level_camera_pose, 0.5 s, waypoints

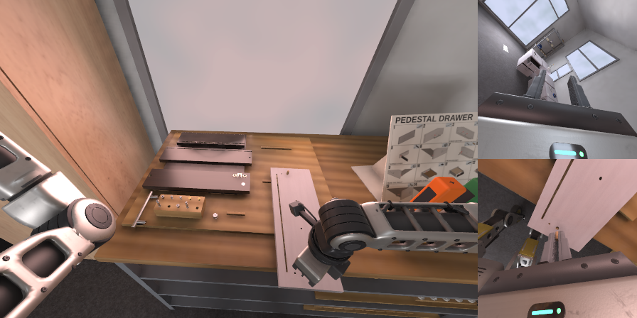R 161 467 151, 1 100 4, 76 -3 65, 6. L -483 40 20, -34 -4 -94, -68 -68 27, 44. Base. Camera 541, 0 66 75, 100 0 0
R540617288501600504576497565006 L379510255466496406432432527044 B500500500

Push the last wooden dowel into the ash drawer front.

R540617288500600504576497565000 L418508277493447415447430548044
